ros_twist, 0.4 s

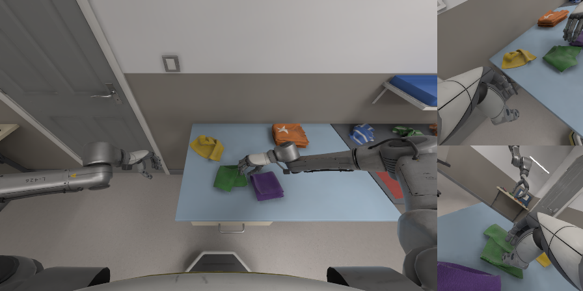R 533 -141 839, -2 34 -94, 2 94 34, 26, tips 15 29 134, 25 72 135, 6 72 135, -11 72 132. L 485 292 929, -15 -17 -97, -94 33 8, 36, tips 14 -25 134, 25 -77 136, 6 -77 135, -11 -77 132. Base. Head 0 48. Camera 134 1 1498, 67 0 -75, 0 -100 0

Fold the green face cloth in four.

right_twist: {linear: {x: -0.061, y: 0.055, z: -0.013}, angular: {x: 0.12, y: -0.13, z: -0.17}}
right_gripper: {position: 0.026}
right_thumb: {thumb_x: 0.000, thumb_y: 0.000, thumb_z: 0.000}
right_index: {index_x: 0.000, index_y: 0.000, index_z: 0.000}
right_middle: {middle_x: 0.000, middle_y: 0.000, middle_z: 0.000}
right_ring: {ring_x: 0.000, ring_y: 0.000, ring_z: 0.000}
left_twist: {linear: {x: 0.000, y: 0.000, z: 0.000}, angular: {x: 0.00, y: 0.00, z: 0.00}}
left_gripper: {position: 0.036}
left_thumb: {thumb_x: 0.000, thumb_y: 0.000, thumb_z: 0.000}
left_index: {index_x: 0.000, index_y: 0.000, index_z: 0.000}
left_middle: {middle_x: 0.000, middle_y: 0.000, middle_z: 0.000}
left_ring: {ring_x: 0.000, ring_y: 0.000, ring_z: 0.000}
cmd_vel: {linear: {x: 0.000, y: 0.000}, angular: {z: 0.000}}
head: {pan: 0.00, tilt: 0.00}
